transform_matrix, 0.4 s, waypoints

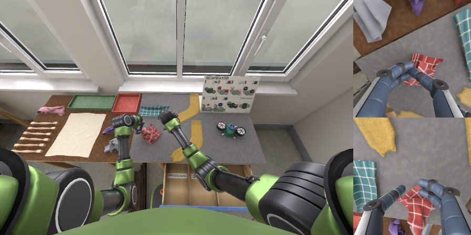R 549 83 857, 4 5 -100, -97 -23 -5, 27, tips 0 -22 146, 12 21 147, -12 21 147. L 507 257 863, 4 4 -100, 85 -52 1, 0, tips 0 1 144, 12 -6 148, -12 -10 144. Base. Head 0 57. Camera 103 1 1651, 54 0 -84, 0 -100 0
right matrix: 0.236 -0.971 0.039 0.549 -0.971 -0.234 0.055 0.083 -0.044 -0.051 -0.998 0.857; gripper: 0.027; thumb: 0.000 -0.022 0.146; index: 0.012 0.021 0.147; middle: -0.012 0.021 0.147
left matrix: 0.519 0.854 0.036 0.507 0.853 -0.521 0.035 0.257 0.049 0.012 -0.999 0.863; gripper: 0.000; thumb: 0.000 0.001 0.144; index: 0.012 -0.006 0.148; middle: -0.012 -0.010 0.144
base: 0.000 0.000 0.000
head: 0.002 0.999

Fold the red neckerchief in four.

right matrix: 0.306 -0.951 0.044 0.567 -0.952 -0.305 0.040 0.120 -0.024 -0.054 -0.998 0.843; thumb: 0.000 -0.023 0.145; index: 0.012 0.021 0.146; middle: -0.012 0.022 0.146
left matrix: 0.373 0.928 0.008 0.486 0.928 -0.373 -0.007 0.275 -0.004 0.010 -1.000 0.859; thumb: 0.000 -0.020 0.129; index: 0.012 0.018 0.135; middle: -0.012 0.005 0.138
